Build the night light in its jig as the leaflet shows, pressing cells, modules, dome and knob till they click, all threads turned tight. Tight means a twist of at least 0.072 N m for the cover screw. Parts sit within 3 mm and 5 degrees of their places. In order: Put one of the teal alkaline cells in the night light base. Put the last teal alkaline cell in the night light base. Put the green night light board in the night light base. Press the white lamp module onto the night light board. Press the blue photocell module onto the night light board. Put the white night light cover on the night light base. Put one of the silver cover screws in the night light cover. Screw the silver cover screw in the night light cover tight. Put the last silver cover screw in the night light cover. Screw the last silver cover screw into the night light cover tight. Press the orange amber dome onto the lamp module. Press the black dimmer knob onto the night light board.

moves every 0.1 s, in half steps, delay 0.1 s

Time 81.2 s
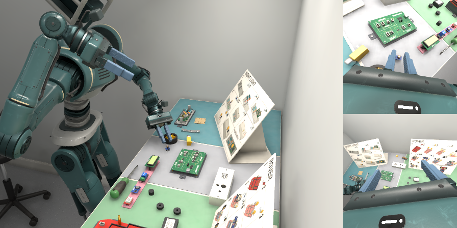C527 R475565440583555506508498400110e400598409 L495675527536562430411500455022e458639638

L500520496
L501514497
L502506499
L500504500
hold
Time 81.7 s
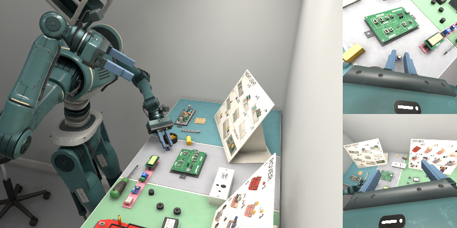C527 R475565440583555506508498400110e400598409 L495680525535562430411500455022e457641636

hold
hold
hold
hold
L500500500500500500478
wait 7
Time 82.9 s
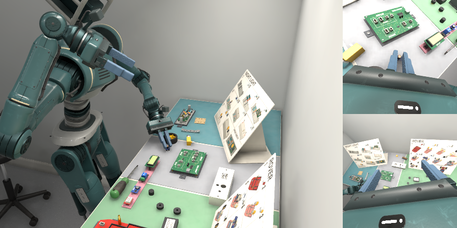C527 R475565440583555506508499400110e400598409 L495680525535562430411500455009e457641636

hold
hold
L500494500
L500482500
L501464504500496500500
L503448507498490501500
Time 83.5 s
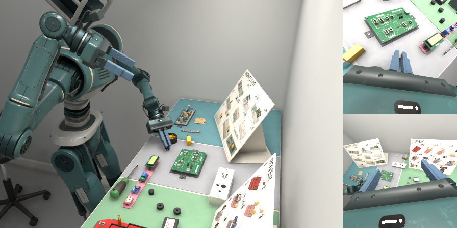C527 R475565440583555506508498400110e400598409 L495679525535562430411500455007e458641636

L507438523500484500500
L512434545500480500500e494484528
L517438569500476500500e489472548
L523446590500474500500e480462562
L527458604500474500500e469452573
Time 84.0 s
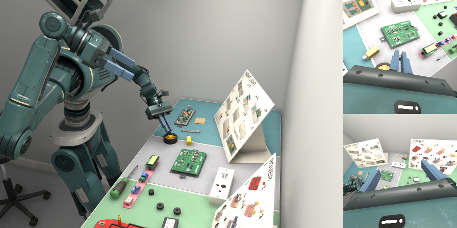C527 R476565440583555506508499400110e400598409 L498663534545562436419499442007e456637642

L527470610500474500500e460442578
L528480612500474500500e455436576
L528488614500474500500e451430571
L529498615500474500500e451420567
R500500500 L529506615500474500500e450420557
